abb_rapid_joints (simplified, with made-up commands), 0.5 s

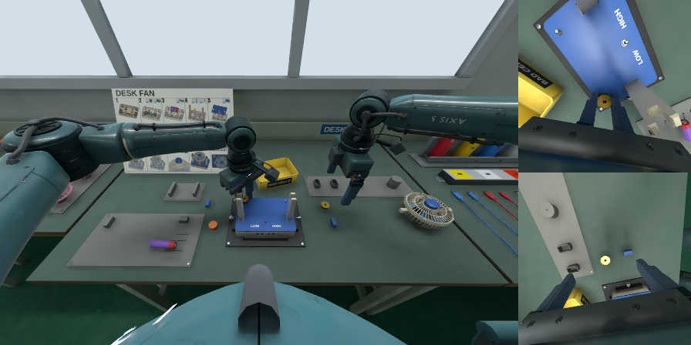R joints 109 49 -109 106 -79 83 -35, 446 -218 106, -1 0 -100, -100 1 1, 110. L joints 90 22 -94 98 89 -87 -59, 438 42 56, 0 0 -100, -71 71 0, 24. Torso joints 292. Base. Head 0 42. Camera 113 0 447, 74 0 -67, 0 -100 0
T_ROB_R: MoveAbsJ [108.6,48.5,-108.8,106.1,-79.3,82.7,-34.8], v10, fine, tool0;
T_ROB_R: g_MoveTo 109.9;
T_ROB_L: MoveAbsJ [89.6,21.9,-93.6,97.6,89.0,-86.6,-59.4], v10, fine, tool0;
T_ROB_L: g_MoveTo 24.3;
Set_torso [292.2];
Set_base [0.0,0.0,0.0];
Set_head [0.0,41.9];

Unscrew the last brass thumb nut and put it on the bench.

T_ROB_R: MoveAbsJ [108.5,48.6,-108.8,106.2,-79.3,82.6,-34.7], v10, fine, tool0;
T_ROB_L: MoveAbsJ [89.4,22.3,-93.4,98.3,88.6,-86.6,5.0], v10, fine, tool0;
T_ROB_L: g_MoveTo 14.6;
Set_base [-0.1,0.1,0.0];
Set_head [-0.1,41.8];
